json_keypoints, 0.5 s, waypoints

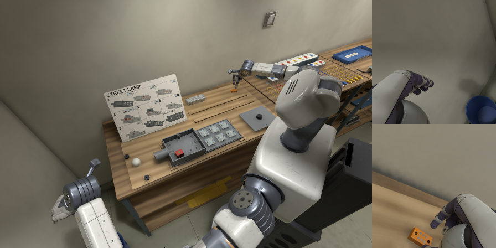R 501 -643 74, 0 1 -100, 68 -73 -1, 17, tips 15 24 125, 15 69 126, 6 43 74, -10 40 67, -21 39 59. L 543 512 202, 0 0 -100, -83 -55 0, 96, tips 15 12 123, 21 -106 124, 4 -106 125, -13 -107 122, -28 -104 102. Base. Camera 97 454 854, 43 -54 -72, -80 -60 -4
{"right": {"points": [501.6, -643.9, 194.5, 488.8, -629.8, 74.6, 513.8, -656.6, 74.4], "thumb": [15.0, 24.5, 124.9], "index": [15.2, 68.9, 125.6], "middle": [6.2, 43.4, 74.3], "ring": [-10.2, 40.4, 66.5], "little": [-21.3, 39.2, 59.4]}, "left": {"points": [542.2, 511.7, 322.0, 494.3, 479.8, 201.8, 591.1, 543.8, 202.2], "thumb": [15.1, 12.0, 123.1], "index": [21.1, -105.6, 124.2], "middle": [4.0, -106.2, 125.3], "ring": [-12.5, -106.9, 121.5], "little": [-28.1, -104.4, 102.2]}, "base": [0.0, 0.0, 0.000]}

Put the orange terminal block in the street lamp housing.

{"right": {"points": [501.4, -649.9, 193.3, 488.6, -636.8, 73.3, 513.3, -663.8, 73.3], "thumb": [15.2, 24.6, 124.9], "index": [15.0, 68.8, 125.6], "middle": [6.0, 43.5, 74.6], "ring": [-10.4, 40.4, 65.7], "little": [-21.7, 39.3, 59.0]}, "left": {"points": [542.1, 512.4, 321.5, 494.1, 480.5, 201.3, 590.9, 544.4, 201.7]}, "base": [0.1, 0.1, 0.000]}
